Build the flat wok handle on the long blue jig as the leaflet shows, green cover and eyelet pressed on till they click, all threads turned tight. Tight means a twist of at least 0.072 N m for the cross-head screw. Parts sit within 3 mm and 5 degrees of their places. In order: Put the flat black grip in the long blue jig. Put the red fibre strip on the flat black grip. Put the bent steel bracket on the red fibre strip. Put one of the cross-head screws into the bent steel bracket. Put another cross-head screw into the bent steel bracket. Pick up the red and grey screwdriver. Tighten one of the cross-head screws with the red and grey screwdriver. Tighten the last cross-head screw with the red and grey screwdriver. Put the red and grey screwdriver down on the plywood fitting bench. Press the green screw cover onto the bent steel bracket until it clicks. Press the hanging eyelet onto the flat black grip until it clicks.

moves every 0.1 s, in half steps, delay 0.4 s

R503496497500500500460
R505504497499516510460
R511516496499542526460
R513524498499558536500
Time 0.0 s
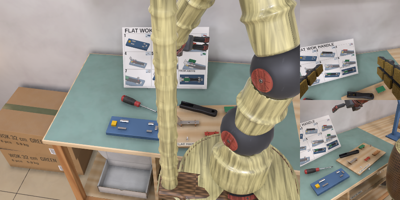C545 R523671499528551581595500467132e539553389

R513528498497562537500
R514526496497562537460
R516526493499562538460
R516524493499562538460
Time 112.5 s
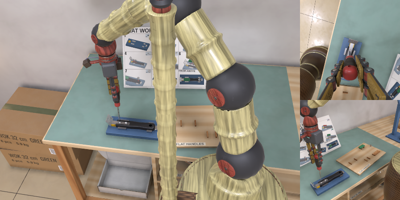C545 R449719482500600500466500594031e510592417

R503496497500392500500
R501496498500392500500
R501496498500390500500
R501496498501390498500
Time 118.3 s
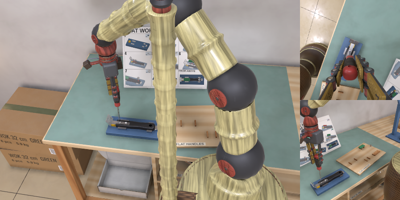C545 R449719482500600500466500594031e510593416

R501494498502390501500
R503494497501390498500
R501496498501390498500
R500496497500390500500
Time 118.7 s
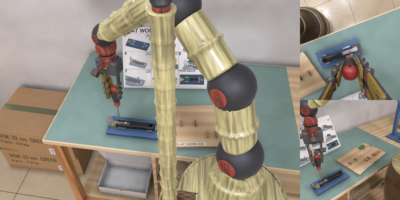C545 R450719481500600500408500539031e510593416

R501496498500392500500
R501496498502390501500
R503496497502390501500
R503496497500390500500
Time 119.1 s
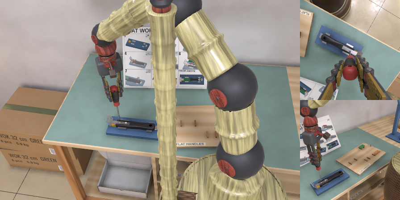C545 R449719482500600500414500449031e510593416

R501496498501390498500
R501496498500390500500
R500496497500390500500
R501496498502390501500
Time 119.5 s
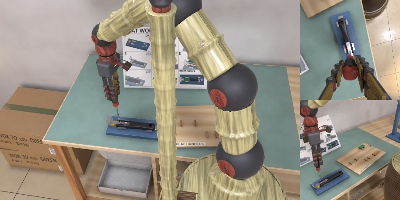C545 R449719481499600500468500405031e510593416

R503496497502390501500
R503494497502390501500
R501494498500390500500
R501498498500398500500
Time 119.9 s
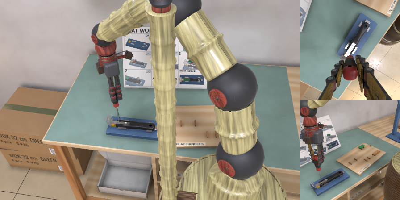C545 R449719482500600500548500413031e510593416

R501508498500436500500
R503514497502484501500
R503510497502542501500
R503506497500588500500
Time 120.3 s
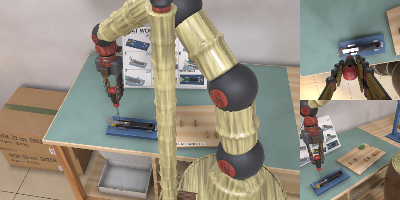C545 R449719482500600500599500486031e510593416

R503506497500608500500
R503504497500612500500
R503504497500612500500
R503504497500612500500
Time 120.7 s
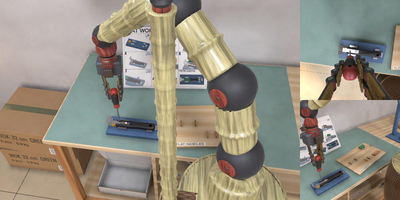C545 R449721482499600500598501482031e510594417

R503504497500612500500
R503504497500612500500
R503504497500612500500
R504504495500612500500
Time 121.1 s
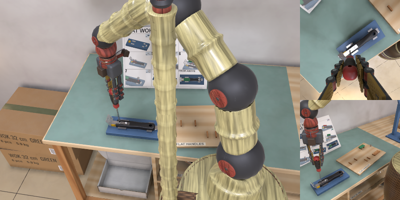C545 R449721482500600500562501422031e510594417

R504504495499612502500
R504504495499612502500
R503504497500612500500
R501504496500612500500
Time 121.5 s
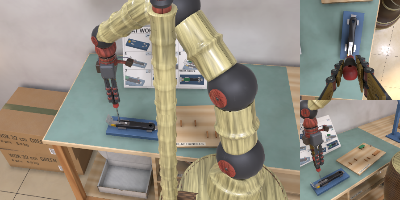C545 R449721482500600500475500403031e509594417

R503504497500612500500
R504504495502612501500
R504504495500612503500
R503504497500612500500
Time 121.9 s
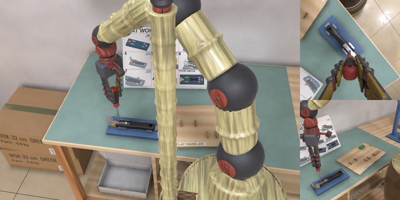C545 R449721482500600500412500453031e509594417

R503504497500612500500
R501504496500612500500
R504502495502612501500
R504502495502612501500
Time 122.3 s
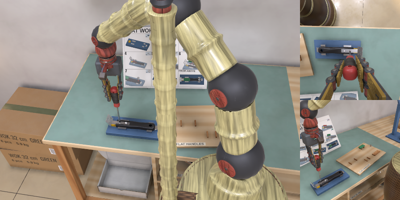C545 R449721482500600500406500533031e509594417

R503502497500612500500
R503502497500604500500
R503502497500566500500
R503502497502526501500
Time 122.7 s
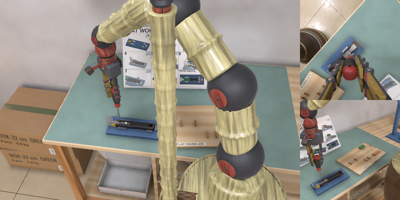C545 R449721482500600500460500592031e510594417

hold
hold
R503494497
R503486497500492500500
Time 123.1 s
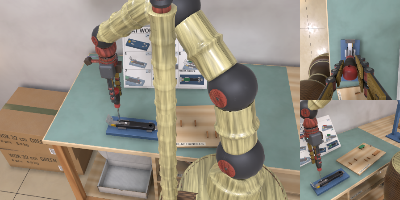C545 R449721482500600500519500598031e510594417

R503484497500454500500
R503488497500414500500
R503494497500394500500
R500496497500390500500
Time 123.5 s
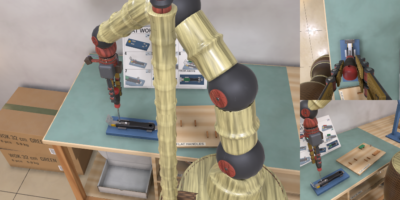C545 R449721482500600500519500598031e510594416

R501498498500390500500
R503498497500390500500
R503496497502390501500
R503494497502392501500
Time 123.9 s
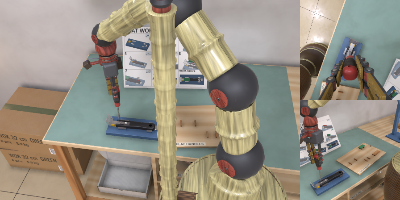C545 R449719482500600500466500594031e510593416

R503496497500392500500
R501496498500390500500
R501496498500390500500
R501496498501390498500
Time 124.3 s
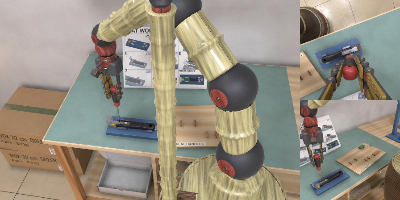C545 R449719482499600500404499529031e511593416

R503496497503390500500
R503496497502390501500
R501496498500390500500
R501496498500390500500
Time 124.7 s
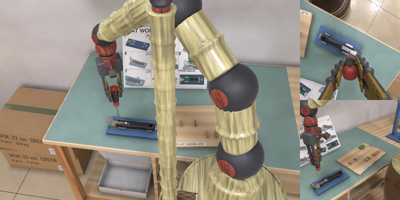C545 R449719482500600500409499459031e510594416

R501496498500390500500
R503496497502390501500
R503496497502390501500
R501496498501390498500
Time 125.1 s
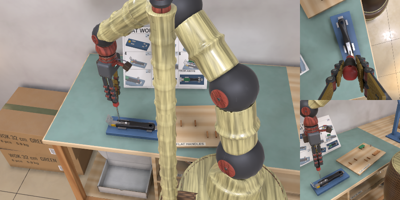C545 R449719482500600500478500402031e510594416

R501496498501390498500
R500496497500390500500
R501496496502390501500
R503496497502398501500
